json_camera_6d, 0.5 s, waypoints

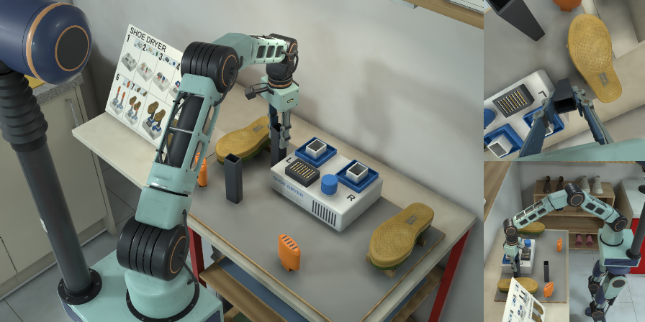R 103 -69 1645, 3 74 68, -52 -57 64, 38. Base. Camera 1187, -3 -74 -67
{"arm": {"position": [0.103, -0.069, 1.645], "rotation": [-0.852, 0.370, -0.369, -0.522, -0.566, 0.638], "gripper": 0.038}, "base": [0.000, 0.000, 0.000]}

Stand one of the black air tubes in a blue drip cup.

{"arm": {"position": [0.121, -0.153, 1.561], "rotation": [-0.964, 0.199, -0.178, -0.265, -0.644, 0.718], "gripper": 0.032}, "base": [0.000, 0.000, 0.000]}
